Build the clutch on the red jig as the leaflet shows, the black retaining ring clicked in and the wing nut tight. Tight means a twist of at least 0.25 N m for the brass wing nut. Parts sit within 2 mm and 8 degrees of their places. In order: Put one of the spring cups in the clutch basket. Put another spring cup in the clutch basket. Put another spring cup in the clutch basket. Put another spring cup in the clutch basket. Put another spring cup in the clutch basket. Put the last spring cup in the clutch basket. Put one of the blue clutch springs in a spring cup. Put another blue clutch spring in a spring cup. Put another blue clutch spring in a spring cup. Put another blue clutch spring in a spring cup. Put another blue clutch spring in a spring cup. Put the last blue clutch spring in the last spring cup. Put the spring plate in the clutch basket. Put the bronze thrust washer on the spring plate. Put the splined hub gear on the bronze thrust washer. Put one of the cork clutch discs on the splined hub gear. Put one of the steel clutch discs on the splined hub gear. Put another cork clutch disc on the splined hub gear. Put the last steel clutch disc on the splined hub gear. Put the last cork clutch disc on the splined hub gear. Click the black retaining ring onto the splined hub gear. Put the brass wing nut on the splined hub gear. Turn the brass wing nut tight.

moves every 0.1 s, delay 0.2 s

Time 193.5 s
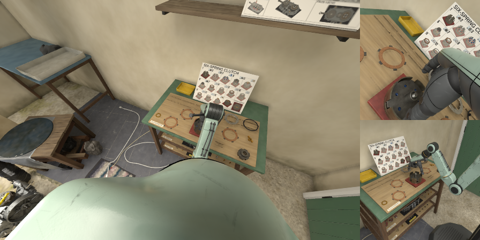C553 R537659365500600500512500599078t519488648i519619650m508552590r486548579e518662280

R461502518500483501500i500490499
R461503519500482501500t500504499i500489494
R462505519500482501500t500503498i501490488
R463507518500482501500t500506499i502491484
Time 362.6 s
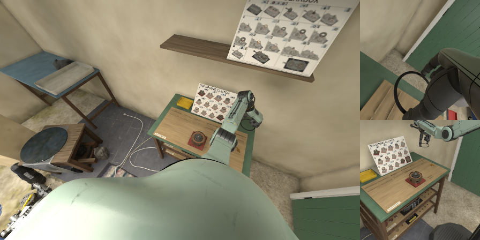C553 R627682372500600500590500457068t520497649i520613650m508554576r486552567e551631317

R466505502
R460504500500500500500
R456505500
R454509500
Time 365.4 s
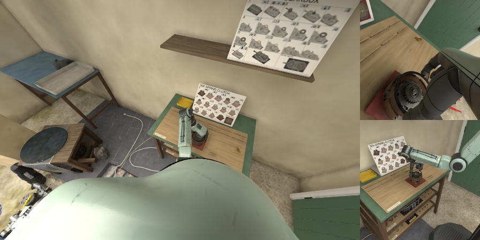C553 R541713364500600500590500457068t520497649i520613650m508554576r486552567e509658295

R500510504
R499508503
R499506503
R500505504
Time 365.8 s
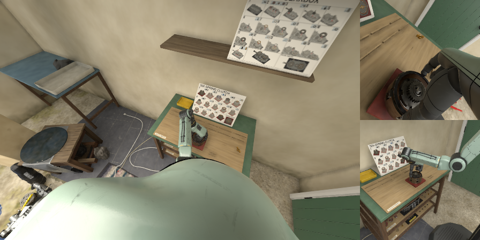C553 R541716364500600500590500456068t520497649i520613650m508554576r486552567e509658295

R500504504
hold
hold
hold
hold
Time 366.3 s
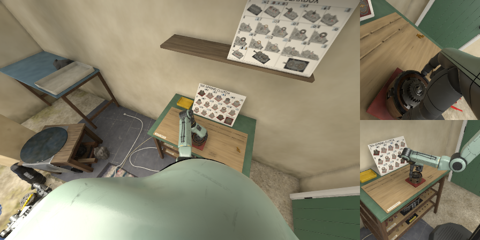C553 R541717364500600500590500456068t520497649i520613650m508554576r486552567e509658295

R499505505
R499506505
hold
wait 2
Rt499509501i500490501r500500501
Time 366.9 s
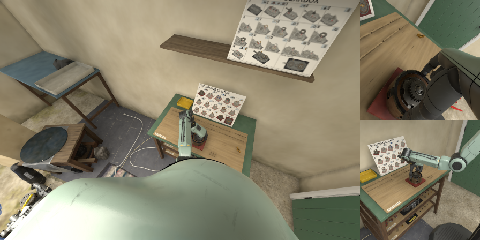C553 R540718364500600500590500456067t520497649i519614650m508554576r486552567e509658295

Rt499520501i501479501m500500502r500499502
Rt500534501i502466500
Rt501538500i503462499m500500501r500500501
Rt502539499i503461498m500500499r500501499
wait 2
R500505504m500500499
R500507503
R500509503
R500511503
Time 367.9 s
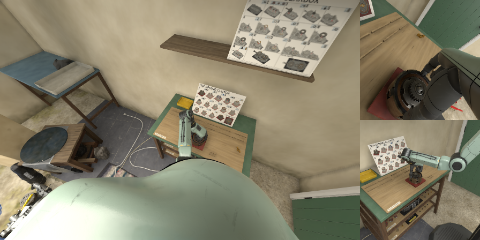C553 R540718364500600500590500456065t519499649i519612650m508554576r486552568e509658295

R500512503
R500514503
R499516503
R499517503
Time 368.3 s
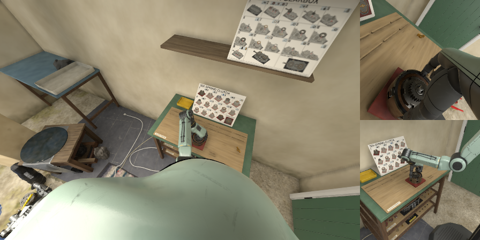C553 R541718365500600501590500456065t519498649i519613650m508554576r486552568e509658296

hold
R499516503
hold
hold
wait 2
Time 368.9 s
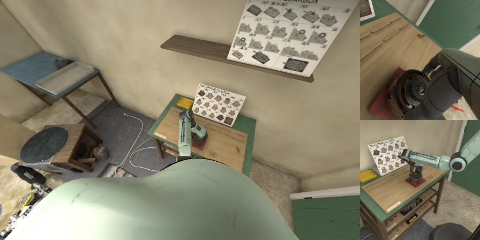C553 R541719366501600501590500456065t518499649i518613650m508554576r486552568e509658297

hold
R499512502
R499508502
R499504503
R500501503
R500501503
hold
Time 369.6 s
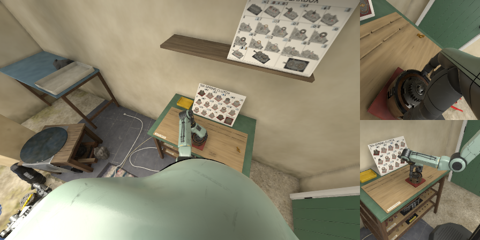C553 R540718364500600500590500456065t519499649i519613650m508554576r486552568e509658295

hold
hold
R500503502
hold
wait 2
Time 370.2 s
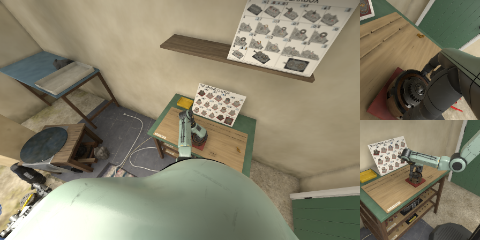C553 R540718364500600500590500456065t520498649i520613650m508554576r486552568e509658294

Rt500523501i501477501
R499502504t500504501i500496501
R499501504t500499500i500501500
hold
Rt500499500i500500501
Ri500500501
Rt500497500i500503500
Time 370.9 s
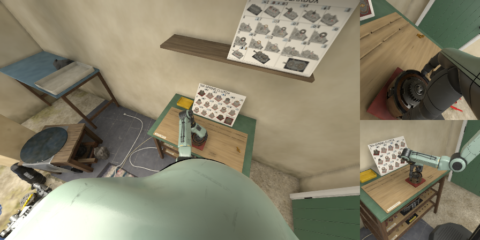C553 R540718364500600500590500456069t520496649i520615650m508554576r486552568e509658295

Rt500493499i500508498m500499506r500498505
Rt500494499m500498509r500497508
R500504504i500504499m500498509r500497508
Rm500500507r500499506
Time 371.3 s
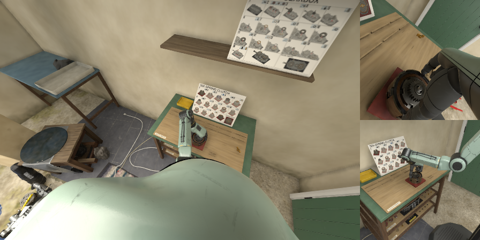C553 R540717364500600500590500456075t520492649i520619650m508553577r487551569e509658295

Rm500501505r500500504
hold
hold
Rr500500501
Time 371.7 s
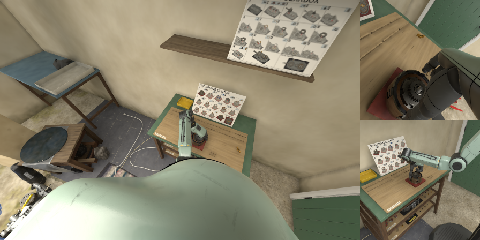C553 R540717364500600500590500456079t520489648i520623649m508552588r487548578e509658295

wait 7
R500503504
R500500504
R499497504
R499494503
R500492503
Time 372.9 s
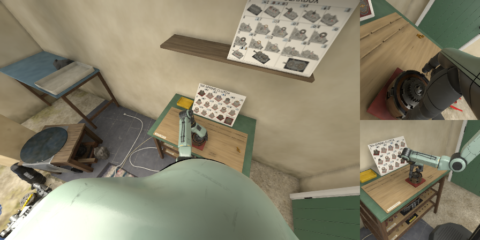C553 R540717364500600500590500456080t520489648i520623649m508553589r487548580e509658295

R500490504500499500500
R499492504
R499497503
hold
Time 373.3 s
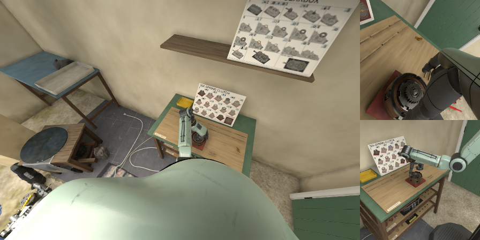C553 R540712364500600501590500457080t520489648i520623649m508553589r487548580e509658294

hold
R500504504
hold
hold
hold
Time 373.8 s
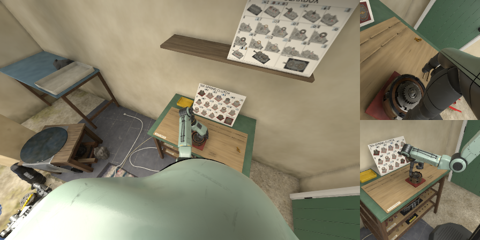C553 R540710364500600500590500457080t520489648i520623649m508553589r487548580e509658294

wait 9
R501502504t500502501i500498501
R506499502500499499500t500506501i500493501
R512495500500497499500t500510501i500489501
R521496498500495500500t500510500i500489500
R529498496500494500500t500507500i500490500
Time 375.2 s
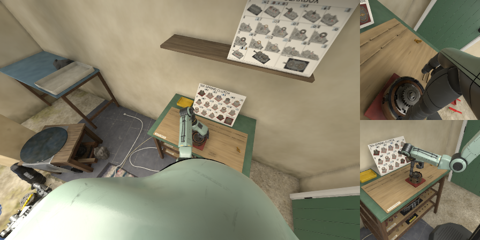C553 R542709364500600501590500457077t520491649i520620650m508553589r487548580e509658294

R537501493500491500500t500504498i500490500
R543503492500489500500t500503498i500490500
R546505491500489499500t500507500i500490500
R547506491500488499500t500509500i500490500
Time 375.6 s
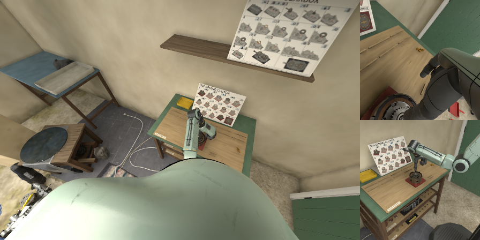C553 R557707360499600501595501469057t520502649i520603650m508553589r487548580e513660289

R547508490500487499500t500511500i500489500
R547509491500487498500t500511500i500489500
R546512491500487499500t499511500i500489500
R546515491500488499500t500511500i500495500
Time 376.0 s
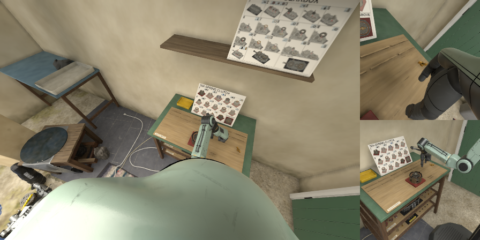C553 R575708355499600500599501485042t520511649i520592650m508553589r487548580e517662281

R546518491501488499500t500510500i500495500
R545520491501488499500t500510500
R544522491500489498500t501507499i502488498m500500499r500500499
R543522492500490498500t500499500i500499500m500500501r500500501
